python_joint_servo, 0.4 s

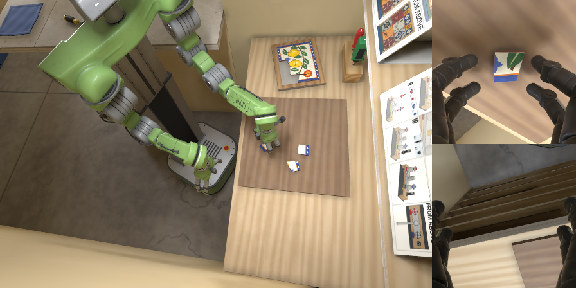R joints 0 -46 90 73 111 158 10, 392 -201 972, 0 0 -100, -19 98 0, 126, tips 18 -74 147, 18 74 147, -18 74 147, -18 -74 147. L joints -17 -3 67 46 125 141 -64, 516 63 936, 0 1 -100, 90 -44 -1, 57, tips 18 37 146, 18 -37 147, -18 -37 147, -18 37 147. Torso joints 746. Base. Camera 754 -343 2050, -35 23 -91, 82 54 -18
right.servo_j([0.007, -0.811, 1.577, 1.266, 1.939, 2.756, 0.172])
right.gripper.move(0.126)
right.move_thumb(0.018, -0.074, 0.147)
right.move_index(0.018, 0.074, 0.147)
right.move_middle(-0.018, 0.074, 0.147)
right.move_ring(-0.018, -0.074, 0.147)
left.servo_j([-0.303, -0.060, 1.169, 0.800, 2.173, 2.468, -1.115])
left.gripper.move(0.057)
left.move_thumb(0.018, 0.037, 0.146)
left.move_index(0.018, -0.037, 0.147)
left.move_middle(-0.018, -0.037, 0.147)
left.move_ring(-0.018, 0.037, 0.147)
torso.move(0.746)
base.move(0.000, 0.000, 0.000)

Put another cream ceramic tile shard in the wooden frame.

right.servo_j([0.008, -0.811, 1.577, 1.266, 1.941, 2.756, 0.171])
left.servo_j([-0.320, -0.041, 1.150, 0.799, 2.194, 2.452, -1.115])
left.gripper.move(0.058)
left.move_thumb(0.018, 0.037, 0.147)
